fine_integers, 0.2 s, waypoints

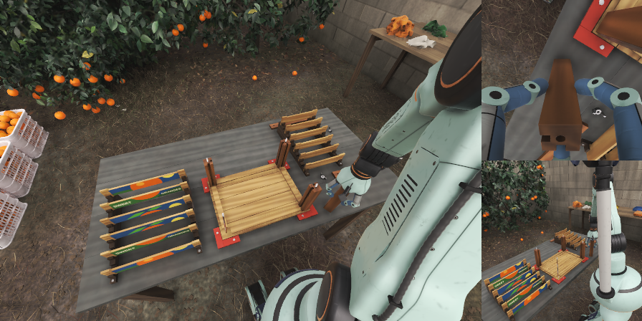R 233 -251 112, 0 0 -100, 100 -2 0, 34, tips 0 -26 147, 21 13 147, -22 13 146. Base. Head -18 52. Camera 44 186 721, 59 -20 -79, -32 -95 0
23299,-25115,11226,22404,21956,-3,3450,0,-2598,14690,2111,1297,14695,-2162,1251,14643,0,0,0,-3220,9051

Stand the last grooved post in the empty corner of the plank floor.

23293,-25139,15045,21895,22439,0,1945,0,-2210,14564,1591,917,14474,-1802,1046,14508,13,-16,0,-3208,9050
